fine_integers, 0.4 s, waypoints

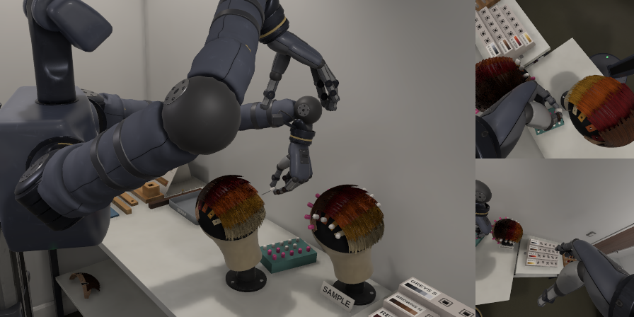R 487 -148 618, 0 0 -100, 100 0 0, 96, tips 15 -12 123, 21 106 124, 4 106 125, -13 107 122, -28 104 102. L 558 170 302, -44 44 -78, -24 79 57, 0, tips 16 -37 124, 16 -58 125, 7 -45 63, -10 -42 56, -22 -42 51. Base. Camera 189 -1001 849, 20 91 -36, 98 -21 3
48712,-14821,61834,-22223,-22191,13,9600,1494,-1205,12306,2111,10564,12424,395,10632,12532,-1255,10668,12163,-2815,10436,10223,55778,17044,30200,5116,-26158,-7700,0,1551,-3693,12384,1638,-5821,12495,657,-4485,6325,-1046,-4232,5597,-2208,-4233,5114,0,0,0

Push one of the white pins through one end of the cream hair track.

48705,-14824,61834,-22224,-22192,11,9600,1492,-1200,12307,2113,10562,12425,393,10631,12533,-1256,10666,12164,-2815,10434,10224,55269,17195,30080,5116,-26159,-7697,0,1714,-4896,11982,1796,-4701,12079,653,-4431,6355,-1066,-4257,5565,-2144,-4140,5178,0,1,0
